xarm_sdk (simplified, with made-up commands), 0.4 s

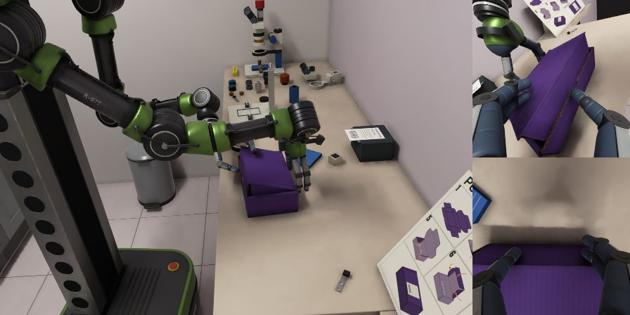R 658 3 820, 3 0 -100, 31 -95 1, 96, tips 0 -57 145, 12 55 147, -12 55 146. L 501 35 861, 77 -48 -42, -64 -59 -50, 62, tips 0 40 145, 12 -38 146, -12 -40 146. Base. Camera 627 -927 1482, -13 84 -53, 99 10 -8
right.set_servo_cartesian([657.9, 2.6, 820.4, 179.7, -2.0, 18.0])
right.set_gripper_position(645)
right.move_thumb(0.0, -57.4, 145.5)
right.move_index(11.5, 55.4, 146.9)
right.move_middle(-11.5, 55.4, 146.4)
left.set_servo_cartesian([500.7, 35.1, 861.4, -130.1, -49.5, -89.2])
left.set_gripper_position(418)
left.move_thumb(0.0, 40.1, 145.0)
left.move_index(11.5, -38.4, 145.9)
left.move_middle(-11.5, -39.7, 146.3)
base.move(0.0, 0.0, 0.0)

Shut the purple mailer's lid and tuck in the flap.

right.set_servo_cartesian([657.4, 2.6, 820.7, 179.7, -1.9, 18.0])
right.set_gripper_position(644)
right.move_thumb(0.0, -57.2, 145.4)
right.move_index(11.5, 55.3, 146.8)
right.move_middle(-11.5, 55.1, 146.4)
left.set_servo_cartesian([495.3, 34.1, 826.8, -120.2, -47.8, -96.7])
left.set_gripper_position(423)
left.move_thumb(0.0, 39.9, 145.1)
left.move_index(11.5, -38.4, 147.0)
left.move_middle(-11.5, -39.8, 147.3)
